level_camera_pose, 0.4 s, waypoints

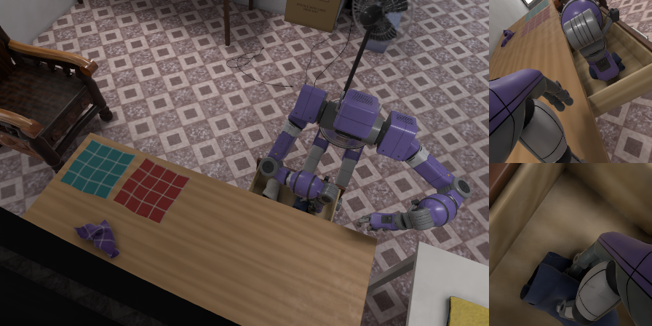R 315 1483 665, -71 64 28, 60 77 -24, 13, tips 15 30 124, 23 58 125, 6 58 124, -11 43 56. L 546 1282 472, 0 100 0, 96 0 -26, 85, tips 15 3 124, 24 -97 125, 7 -97 125, -10 -40 66. Base. Camera 2184, 1 86 52, 100 -1 0
R579871416429564528560577476013t500500500i500500500m500500500r500500500 L637820368500600500596500474085t500500500i500500500m500500500r500500500 B500500500

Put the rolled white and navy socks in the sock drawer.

R579870416429564528559577476013t500501499i500505500m500506501r501499503 Lr500500499
